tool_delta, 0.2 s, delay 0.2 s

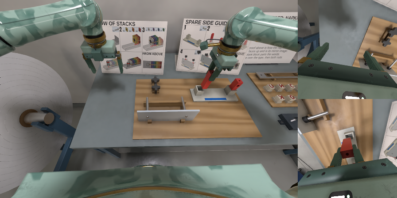R 288 358 380, 0 100 -1, 0 1 100, 32. L -182 326 381, -1 100 -1, 100 1 3, 110. Base. Camera 1384, 0 82 57, 100 0 0

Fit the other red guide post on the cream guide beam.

R508509508499500499494 L499500500 B500500500
